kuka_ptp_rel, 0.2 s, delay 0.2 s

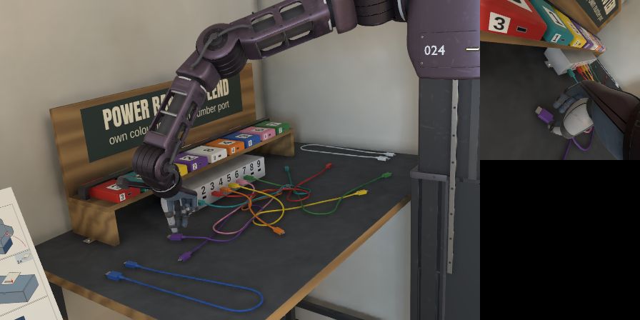R joints 68 60 -122 57 -85 76 -19, 319 -517 874, 0 0 -100, -94 -34 0, 22, tips 13 22 104, 20 57 106, 6 57 105, -8 34 55, -18 33 50. Torso joints 810. Base. Camera 1058 238 1322, -76 -58 -29, -59 81 -9

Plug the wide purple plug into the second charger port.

PTP_REL {A1 -1.24, A2 -0.98, A3 0.32, A4 -1.93, A5 0.64, A6 -0.50, A7 -0.84}
